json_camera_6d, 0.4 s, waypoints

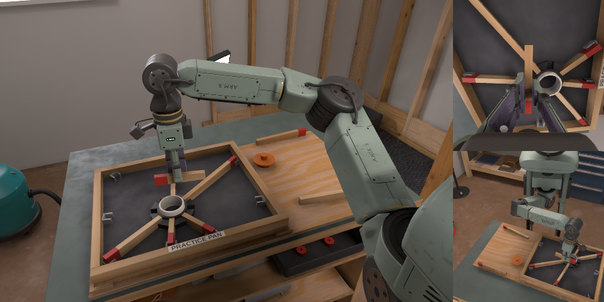R -119 53 725, 4 83 55, 18 54 -83, 11. Base. Camera 545, -3 -84 -55
{"arm": {"position": [-0.119, 0.053, 0.725], "rotation": [0.984, -0.129, 0.127, 0.177, 0.535, -0.826], "gripper": 0.011}, "base": [0.000, 0.000, 0.000]}

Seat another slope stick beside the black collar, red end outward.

{"arm": {"position": [-0.206, 0.094, 0.693], "rotation": [0.990, -0.106, 0.099, 0.140, 0.538, -0.831], "gripper": 0.000}, "base": [0.000, 0.000, 0.000]}
